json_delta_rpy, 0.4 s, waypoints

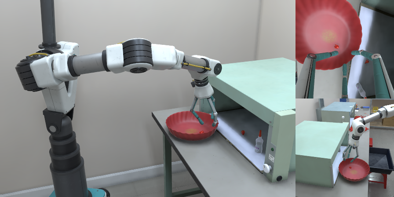R 678 146 77, 18 18 -97, 98 7 20, 51, tips 0 -32 200, 28 16 199, -27 16 200. Camera 676 -1101 685, -21 91 -37, 98 21 -4

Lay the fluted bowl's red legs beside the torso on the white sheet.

{"arm": {"position": {"x": -31.7, "y": 10.8, "z": -24.0}, "rotation": {"roll": -11.8, "pitch": 5.7, "yaw": 3.6}, "grip": 0.30, "thumb": {"thumb_x": 0.0, "thumb_y": -0.2, "thumb_z": 0.0}, "index": {"index_x": 0.4, "index_y": 0.5, "index_z": 0.2}, "middle": {"middle_x": -0.2, "middle_y": 0.0, "middle_z": 0.1}}}
